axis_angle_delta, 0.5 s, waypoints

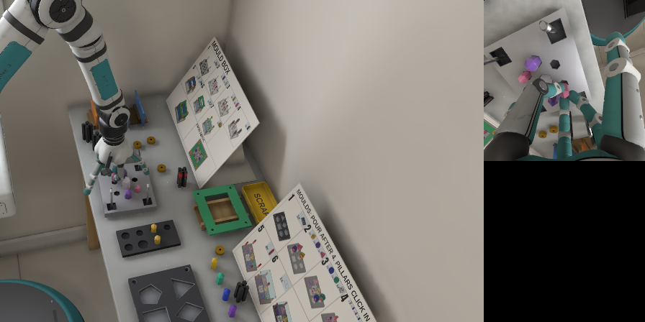R 439 143 56, 0 0 -100, -18 98 0, 10, tips 0 -13 146, 95 -31 143, 8 11 146, -7 10 146, -90 -29 145. Base. Camera 204 -952 1335, 36 60 -72, 92 -36 15

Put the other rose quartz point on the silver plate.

position: 0.1 0.0 -0.7; rotation: 0.05 0.09 -0.99 0.5; gripper: 0.0; thumb: 0.0 1.4 -0.8; index: 0.0 0.1 0.0; middle: -0.8 -1.1 -0.8; ring: 0.8 -1.1 -0.8; little: 0.0 0.0 0.0
base: 0.0 0.0 0.0
